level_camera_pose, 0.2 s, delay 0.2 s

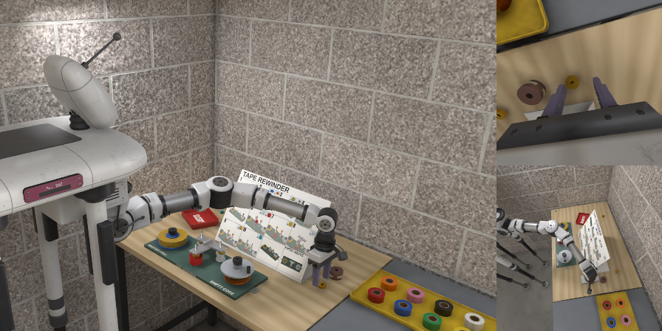R 278 953 1415, 0 100 0, -67 0 -74, 51. Base. Camera 996, 1 36 93, 100 -3 0
R569738604500600500433500426051 B500500500

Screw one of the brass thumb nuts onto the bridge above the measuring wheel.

R571740606501600500435501424051
